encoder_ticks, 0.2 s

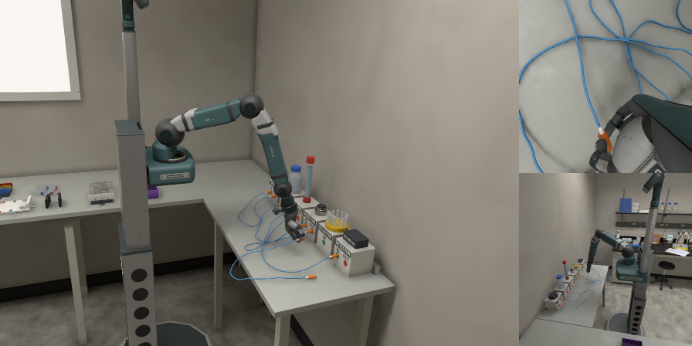R joints 26 62 100 -5 -128, 546 -275 76, 38 -71 -60, 7 66 -74, 2, tips 20 35 107, 18 57 107, 6 46 62. Torso joints 859. Camera -189 -1581 897, 35 87 -34, 93 -36 4
2341,2758,3188,1990,590,2,20,35,107,18,57,107,6,46,62,859

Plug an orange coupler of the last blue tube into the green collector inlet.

2323,2823,3066,2064,563,0,21,59,92,24,34,87,6,46,63,859
